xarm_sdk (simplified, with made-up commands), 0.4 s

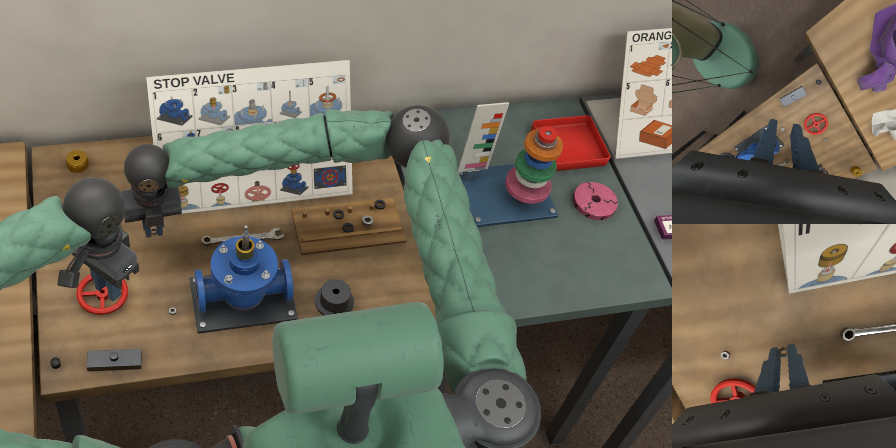R 748 167 839, 7 -1 -100, -3 -100 1, 12. L 457 283 1093, 0 0 -100, 81 59 0, 20. Base. Camera -459 309 2437, 56 -25 -79, -29 -95 10
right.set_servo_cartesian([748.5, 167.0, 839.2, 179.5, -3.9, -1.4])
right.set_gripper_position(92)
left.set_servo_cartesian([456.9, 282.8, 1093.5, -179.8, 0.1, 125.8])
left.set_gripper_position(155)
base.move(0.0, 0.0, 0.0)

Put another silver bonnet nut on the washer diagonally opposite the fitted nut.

right.set_servo_cartesian([728.6, 141.2, 874.5, 177.8, -1.3, 33.5])
right.set_gripper_position(0)
left.set_servo_cartesian([457.5, 282.9, 1093.2, -179.7, 0.1, 125.8])
